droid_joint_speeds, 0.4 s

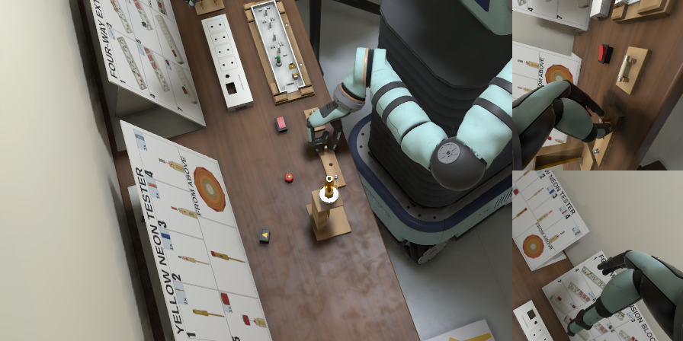R joints 122 74 -87 109 -119 89 -143, 518 -181 1167, 0 0 -100, 100 0 0, 81, tips 13 -10 103, 18 89 104, 3 90 105. L joints 76 33 -90 115 59 -112 107, 441 50 824, 20 41 -89, -90 44 0, 6, tips 12 -26 104, 13 -53 105, 5 -37 62. Torso joints 233. Base. Camera 922 689 2380, -19 -39 -90, -82 56 -7

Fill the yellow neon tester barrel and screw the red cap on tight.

[0.00, 0.00, 0.00, 0.00, 0.00, 0.00, 0.00, 0.00, 0.000, 0.000, 0.000, 0.000, 0.000, 0.000, 0.000, 0.000, 0.000, 0.00, 0.00, 0.00, 0.00, 0.00, 0.00, 0.00, 1.00, 0.000, -0.010, 0.000, 0.002, 0.012, 0.000, 0.000, 0.000, 0.000, 0.000, 0.000, 0.000, 0.000]
